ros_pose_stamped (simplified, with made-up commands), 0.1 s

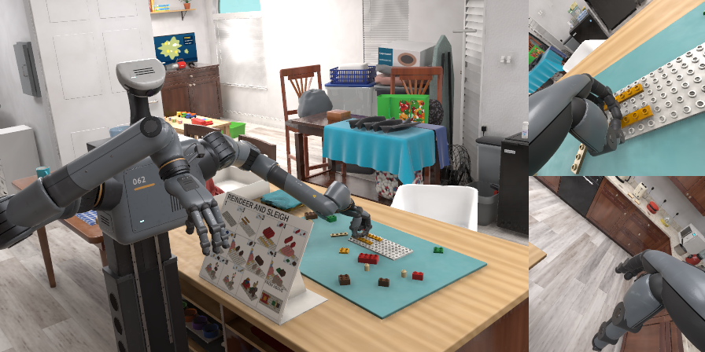R 495 -102 408, 0 0 -100, 100 0 0, 96, tips 17 -13 122, 29 106 123, 6 107 125, -18 107 121. L 166 726 32, 0 0 -100, 12 -99 0, 0, tips 17 -39 108, 24 -51 109, 6 -44 75, -13 -41 67. Base. Camera 1423 -632 862, -76 57 -30, 62 78 -8
right_pose: {position: {x: 0.4952, y: -0.1021, z: 0.4080}, orientation: {x: 0.707, y: 0.707, z: 0.000, w: 0.000}}
right_gripper: {position: 0.0960}
right_thumb: {thumb_x: 0.0168, thumb_y: -0.0127, thumb_z: 0.1219}
right_index: {index_x: 0.0291, index_y: 0.1060, index_z: 0.1235}
right_middle: {middle_x: 0.0056, middle_y: 0.1070, middle_z: 0.1246}
right_ring: {ring_x: -0.0180, ring_y: 0.1068, ring_z: 0.1211}
left_pose: {position: {x: 0.1661, y: 0.7256, z: 0.0315}, orientation: {x: 0.998, y: 0.059, z: -0.002, w: 0.000}}
left_gripper: {position: 0.0000}
left_thumb: {thumb_x: 0.0170, thumb_y: -0.0393, thumb_z: 0.1080}
left_index: {index_x: 0.0243, index_y: -0.0511, index_z: 0.1091}
left_middle: {middle_x: 0.0056, middle_y: -0.0435, middle_z: 0.0748}
left_ring: {ring_x: -0.0131, ring_y: -0.0406, ring_z: 0.0666}
base: {forward: 0.0000, left: 0.0000, turn_left: 0.000}

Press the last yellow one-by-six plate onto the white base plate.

left_pose: {position: {x: 0.1662, y: 0.7257, z: 0.0303}, orientation: {x: 0.998, y: 0.059, z: -0.002, w: 0.000}}
left_gripper: {position: 0.0002}
left_thumb: {thumb_x: 0.0180, thumb_y: -0.0413, thumb_z: 0.1060}
left_index: {index_x: 0.0243, index_y: -0.0488, index_z: 0.1080}
left_middle: {middle_x: 0.0056, middle_y: -0.0435, middle_z: 0.0728}
left_ring: {ring_x: -0.0131, ring_y: -0.0406, ring_z: 0.0646}
